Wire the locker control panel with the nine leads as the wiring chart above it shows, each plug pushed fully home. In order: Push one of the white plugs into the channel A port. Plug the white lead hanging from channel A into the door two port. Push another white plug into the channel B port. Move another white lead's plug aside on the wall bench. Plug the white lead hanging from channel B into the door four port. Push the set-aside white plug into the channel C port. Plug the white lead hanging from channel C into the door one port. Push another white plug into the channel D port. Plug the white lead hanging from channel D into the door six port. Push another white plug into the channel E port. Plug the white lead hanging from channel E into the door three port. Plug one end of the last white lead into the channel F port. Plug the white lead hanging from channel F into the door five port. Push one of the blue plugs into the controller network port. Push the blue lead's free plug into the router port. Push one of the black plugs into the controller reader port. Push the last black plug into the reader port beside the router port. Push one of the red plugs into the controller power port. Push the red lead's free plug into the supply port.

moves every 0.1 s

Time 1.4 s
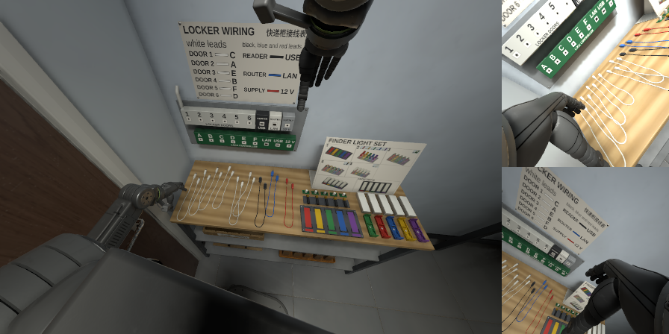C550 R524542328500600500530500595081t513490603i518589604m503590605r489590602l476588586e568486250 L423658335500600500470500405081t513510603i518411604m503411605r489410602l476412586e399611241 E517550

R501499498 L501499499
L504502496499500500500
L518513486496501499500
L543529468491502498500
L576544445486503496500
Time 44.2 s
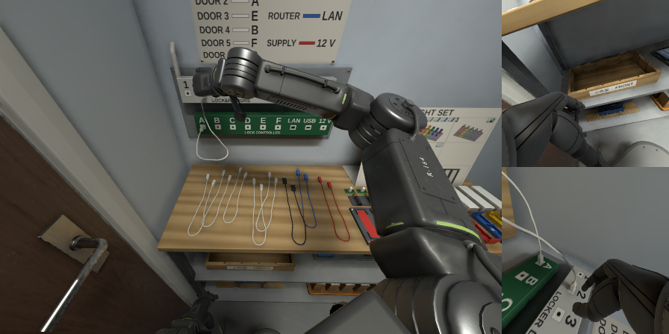C540 R472540376502540592400500502012t512522605i512557605m506536561r492534553l481534547e564540325 L472668274539592491527480406081t513510603i518411604m503410605r489410602l476412586e459627180 E476540

R524541478482503501500l501500501
R513556485486504501500m500500501r500500502l500500501
R506564490489504500500l500500501
R503566493491504500500l500500501e507523501
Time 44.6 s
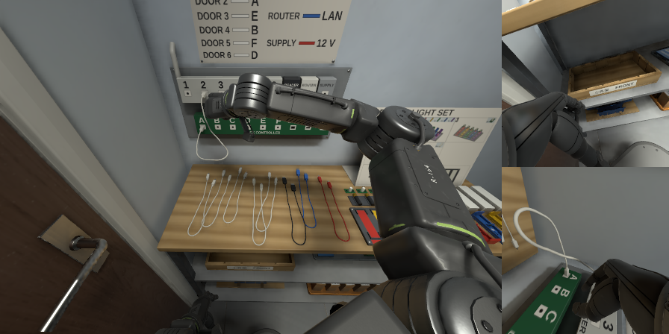C540 R477558371505553584400500506012t512522605i512557605m506536562r492534555l482534549e570546324 L472668274539592491527480406081t513510603i518411604m503410605r489410602l476412586e459627180 E476540

R502567493492503500500
R502567493492503501500
R502567493493503501500l501500501
R501567493493503501500
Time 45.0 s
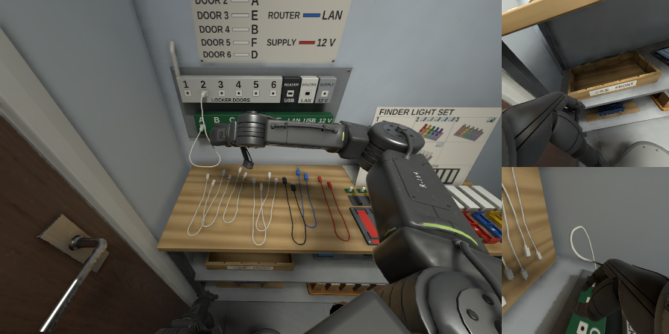C540 R478580370507560579400499509012t512522605i512557605m506536562r492534555l482533549e571554324 L472668274539592491527480406081t513510603i518411604m503410605r489410602l476412586e459627180 E476540

R501567493493503500500
R501567493493504500500l500499501
R500567494493504500500e494527500
R494565494493503501500
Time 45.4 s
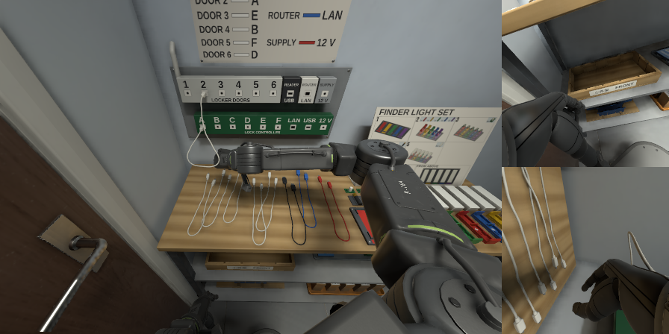C540 R478602368510567574401500514012t512522605i512557605m506536562r492534555l482533550e570564324 L472668274539592491527480406081t513510603i518411604m503410605r489410602l476412586e459627180 E476540

R486560496493503501500
R470548499
R457532502497501500500
R455517502
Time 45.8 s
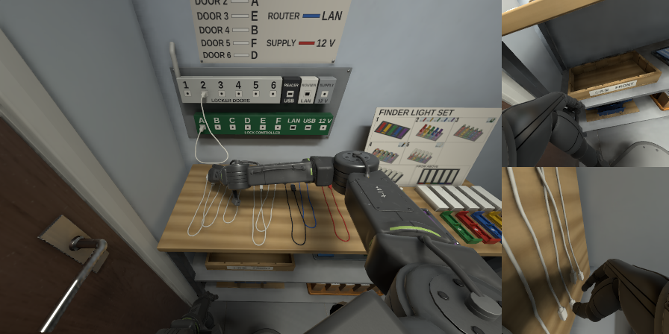C540 R469618368511571570401500516012t512522605i512557605m506536562r492534555l482532551e562572325 L472668274539592491527480406081t513510603i518411604m503410605r489410602l476412586e459627180 E476540

R462507502
R475502501
R486499501
R494499500
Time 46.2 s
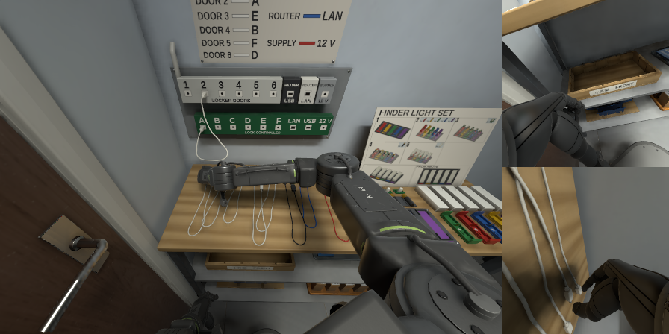C540 R461619369511571570401500516012t512522605i512557605m506536562r492534555l482532551e552574327 L472668274539592491527480406081t513510603i518411604m503410605r489410602l476412586e459627180 E476540

R497499499
hold
hold
hold
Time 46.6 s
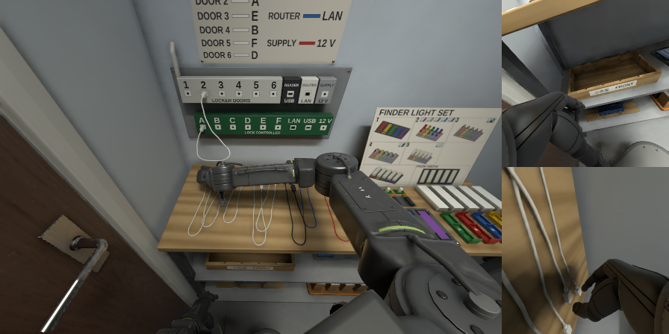C540 R460619369511571570401500516012t512522605i512557605m506536562r492534555l482532551e551575327 L472668274539592491527480406081t513510603i518411604m503410605r489410602l476412586e459627180 E476540

hold
hold
hold
hold
R500506500
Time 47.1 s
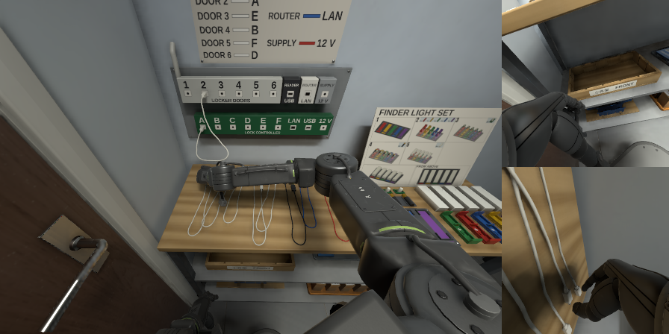C540 R460619369511571570401500516012t512522605i512557605m506536562r492534555l482532551e551575327 L472668274539592491527480406081t513510603i518411604m503410605r489410602l476412586e459627180 E476540

R500513501
R500517501
R500516501
R500510500
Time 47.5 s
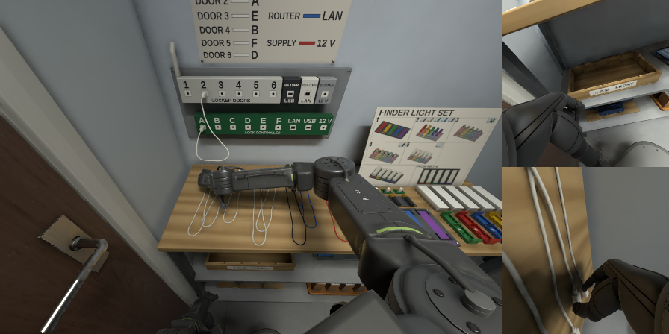C540 R460624369511571570401500516012t512522605i512557605m506536562r492534555l482532551e551577326 L472668274539592491527480406081t513510603i518411604m503410605r489410602l476412586e459627180 E476540

hold
hold
hold
Rt500504500i500497500
Rt500506500i500495500
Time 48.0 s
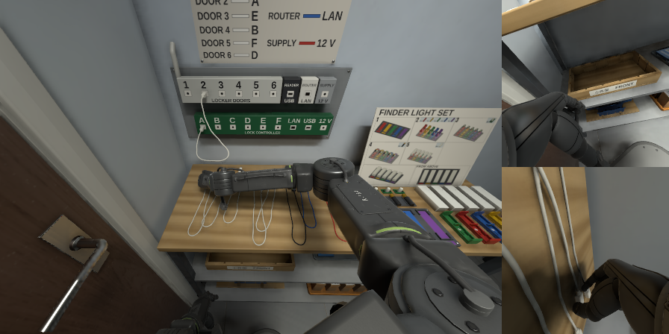C540 R460625369511571570401500516011t512523605i512556605m506536562r492534555l482532551e551578326 L472668274539592491527480406081t513510603i518411604m503410605r489410602l476412586e459627180 E476540

hold
Rt500505500i501495500
Rt500505500i501495500
Rt500505500i501495500
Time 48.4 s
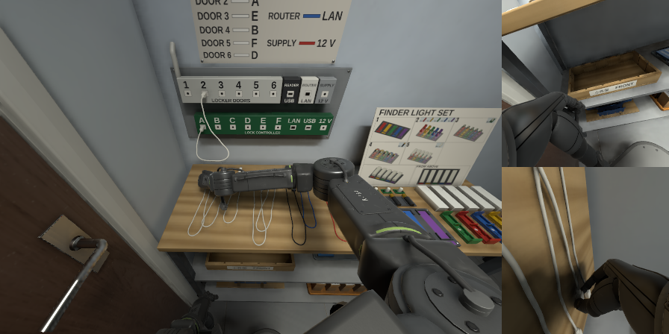C540 R460625369511571570401500516003t512529605i513551606m506536562r492534555l482532551e551578326 L472668274539592491527480406081t513510603i518411604m503410605r489410602l476412586e459627180 E476540

Rt500503499i500497499
Rt501507497i501493497m500500499r500500499l500501498
Rt501511496i501489496m500500497r500500497l501500498
hold
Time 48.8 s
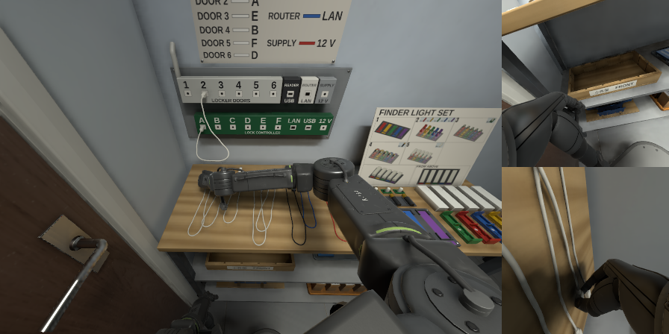C540 R460625369511571570401500516001t513530604i513550605m506536561r492534554l482533549e551578326 L472668274539592491527480406081t513510603i518411604m503410605r489410602l476412586e459627180 E476540

Ri502490497m500500497l501500498
Rm500500497r500500498l501500498
Rr500500498
Rm500500497r500500498l500500498
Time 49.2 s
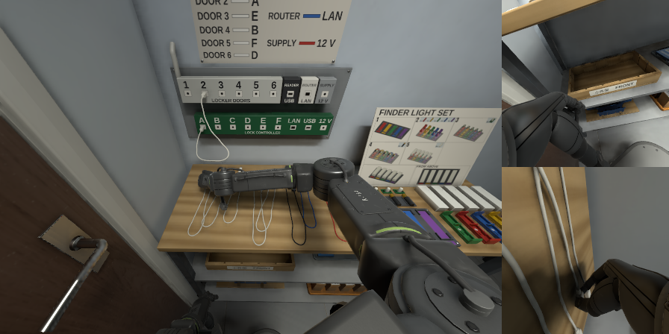C540 R460625369511571570401500516001t512530605i514550605m506537558r492533552l483533547e551578326 L472668274539592491527480406081t513510603i518411604m503410605r489410602l476412586e459627180 E476540

hold
R501493499t502511496m500500497r500500498l500500498
R501481497e502487503
R507472504500497500500
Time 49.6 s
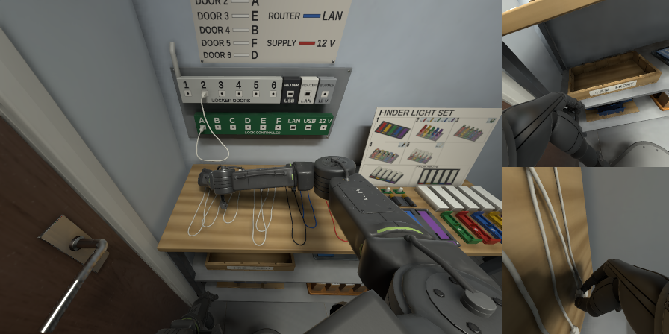C540 R460622369511571570401500516000t513530604i514550606m506537554r492533549l482533545e551577326 L472668274539592491527480406081t513510603i518411604m503410605r489410602l476412586e459627180 E476540

R517471517500491500500m500501498r500501498l500501499
R523469526500488500500
R523461527500489500500
R516449519500492500500
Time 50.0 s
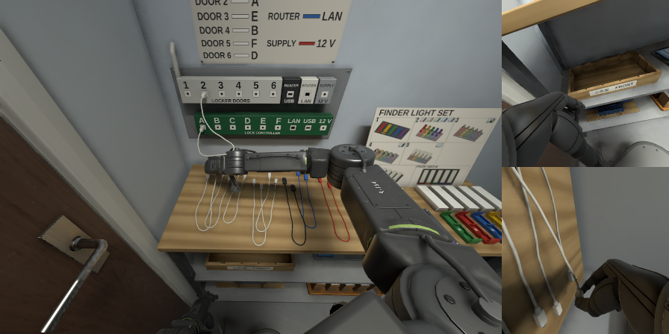C540 R466612377503571571400500504001t513530604i514550606m506538553r492534548l482534544e558569327 L472668274539592491527480406081t513510603i518411604m503410605r489410602l476412586e459627180 E476540

R508441510t501510497i501489496r500501499l500501499
R503437503e507465501
R500435500e502464500
R500436501
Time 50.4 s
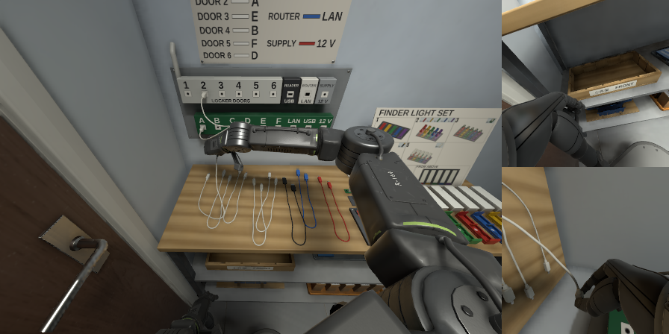C540 R468592378501571571400500502001t513530604i513549605m506538553r492535547l482535543e561557327 L472668274539592491527480406081t513510603i518411604m503410605r489410602l476412586e459627180 E476540

R500439504r499501500
R500449509
R500464514
R500478514
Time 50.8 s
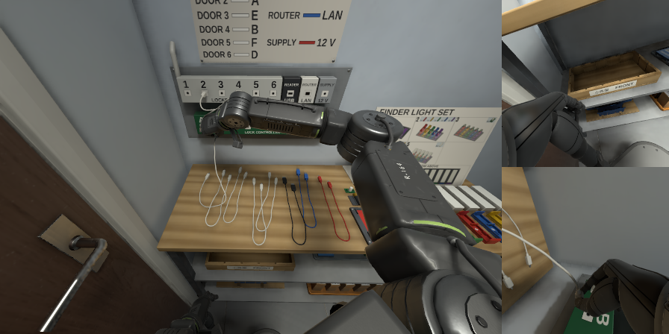C540 R468576382502571570400501502001t513530604i513549605m506538553r491536547l482535543e560549327 L472668274539592491527480406081t513510603i518411604m503410605r489410602l476412586e459627180 E476540

R500489510
R500494505
R500497502
hold
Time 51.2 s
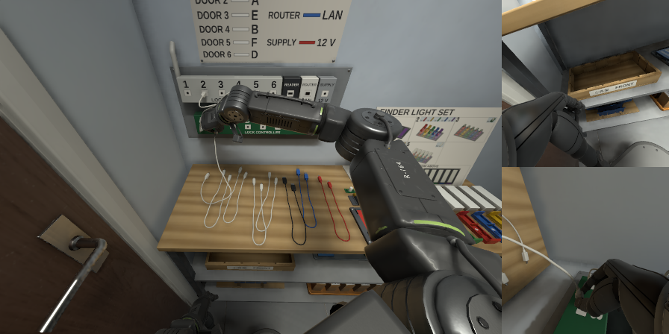C540 R468574384502571571400501502001t513530604i513549605m506538553r491536547l482535543e559548327 L472668274539592491527480406081t513510603i518411604m503410605r489410602l476412586e459627180 E476540

hold
hold
hold
hold
